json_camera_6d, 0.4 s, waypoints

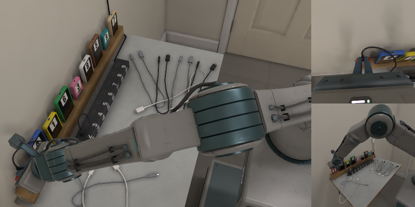R -335 170 813, -68 24 69, 29 -78 56, 7. Base. Camera 891, -1 -58 -81
{"arm": {"position": [-0.335, 0.170, 0.813], "rotation": [-0.671, -0.583, -0.458, 0.295, -0.777, 0.556], "gripper": 0.007}, "base": [0.000, 0.000, 0.000]}

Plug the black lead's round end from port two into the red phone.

{"arm": {"position": [-0.336, 0.169, 0.812], "rotation": [-0.670, -0.583, -0.459, 0.294, -0.777, 0.557], "gripper": 0.000}, "base": [0.000, 0.000, 0.000]}
